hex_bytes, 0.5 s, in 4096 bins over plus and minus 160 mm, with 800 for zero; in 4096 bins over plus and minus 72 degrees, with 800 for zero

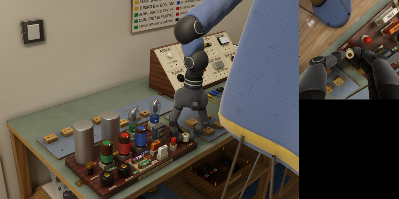R 150 612 980, -3 100 -2, -100 -3 4, 17, tips 0 -22 176, 15 19 178, -15 16 178. Base. Camera 670, 2 44 90, 100 -4 0

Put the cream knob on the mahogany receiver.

80080A73E80C7FC7ABAFC80071C80B8008DA804800907802800800800
